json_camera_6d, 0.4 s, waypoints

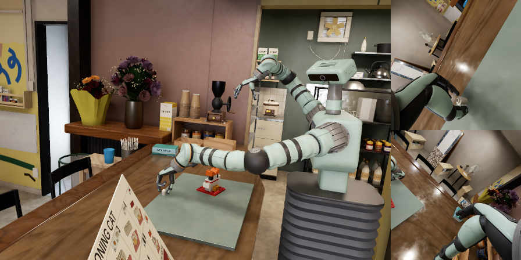R 258 -168 1490, -6 98 19, -95 -12 29, 81, tips 13 -10 103, 18 89 104, 3 90 105. L -133 256 1226, -14 99 -1, 92 13 -36, 15, tips 13 -20 104, 13 -59 105, 5 -37 63. Base. Camera 526, 6 -98 -19
{"right": {"position": [0.258, -0.168, 1.490], "rotation": [-0.304, 0.161, -0.939, -0.951, -0.116, 0.288], "gripper": 0.081, "thumb": [0.013, -0.010, 0.103], "index": [0.018, 0.089, 0.104], "middle": [0.003, 0.090, 0.105]}, "left": {"position": [-0.133, 0.256, 1.226], "rotation": [0.359, 0.055, 0.932, 0.923, 0.127, -0.363], "gripper": 0.015, "thumb": [0.013, -0.020, 0.104], "index": [0.013, -0.059, 0.105], "middle": [0.005, -0.037, 0.063]}, "base": [0.000, 0.000, 0.000]}

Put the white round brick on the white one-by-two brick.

{"right": {"position": [0.257, -0.168, 1.490], "rotation": [-0.304, 0.161, -0.939, -0.951, -0.116, 0.288], "gripper": 0.081, "thumb": [0.013, -0.010, 0.103], "index": [0.018, 0.089, 0.104], "middle": [0.003, 0.090, 0.105]}, "left": {"position": [-0.134, 0.257, 1.226], "rotation": [0.359, 0.055, 0.932, 0.923, 0.127, -0.363], "gripper": 0.007, "thumb": [0.013, -0.026, 0.104], "index": [0.013, -0.052, 0.105], "middle": [0.005, -0.037, 0.063]}, "base": [0.000, 0.000, 0.000]}
